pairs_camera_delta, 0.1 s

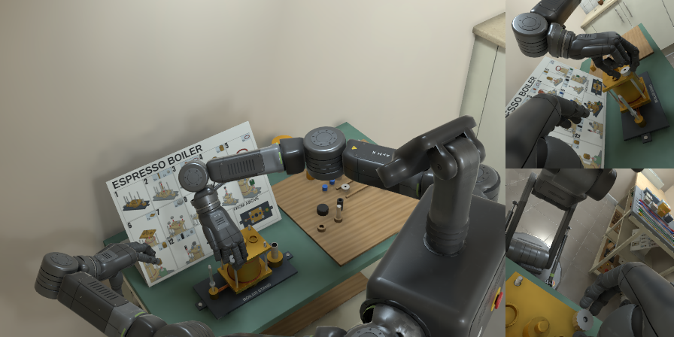R -47 212 1461, 8 77 64, 56 49 -67, 26, tips 16 26 124, 23 68 125, 6 67 125, -10 40 66, -21 39 60. L -257 247 1363, 24 57 79, -60 73 -34, 96, tips 15 12 123, 21 -106 124, 4 -106 125, -13 -107 122, -28 -104 102. Base. Camera 1281, -6 -75 -66

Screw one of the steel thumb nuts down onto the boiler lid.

R: position x=+0 y=+0 z=+0 rotation rx=+0.2 ry=+0.0 rz=+0.0 grip=-7 thumb thumb_x=-1 thumb_y=+4 thumb_z=+0 index index_x=+0 index_y=-4 index_z=+0 middle middle_x=+0 middle_y=-5 middle_z=+0 ring ring_x=+0 ring_y=+0 ring_z=+0 little little_x=+0 little_y=+0 little_z=+0 | L: position x=+0 y=+0 z=+0 | base forward=+0 left=+0 turn_left=+0.0
